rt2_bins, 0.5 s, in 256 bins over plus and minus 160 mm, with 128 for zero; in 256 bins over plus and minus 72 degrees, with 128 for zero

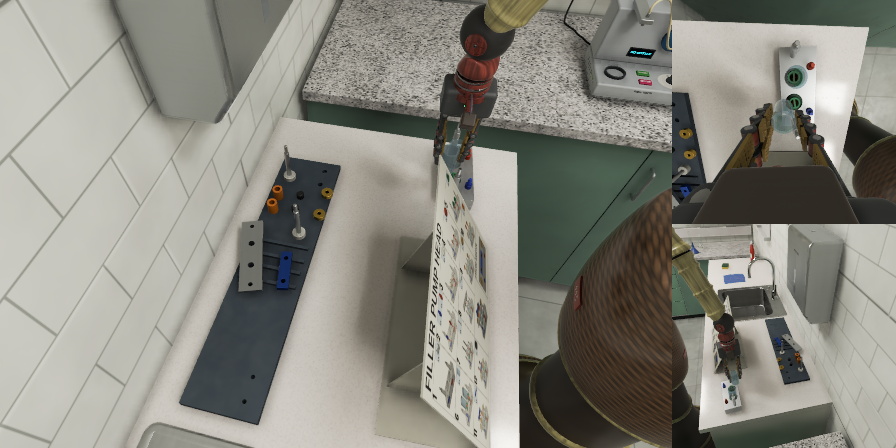R 481 -226 127, 2 -7 -100, -98 -18 -1, 34. Base. Camera 480 478 779, 21 -56 -81, -94 -33 -1

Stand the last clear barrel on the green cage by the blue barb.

0 115 123 118 127 128 128 198 128 128 128
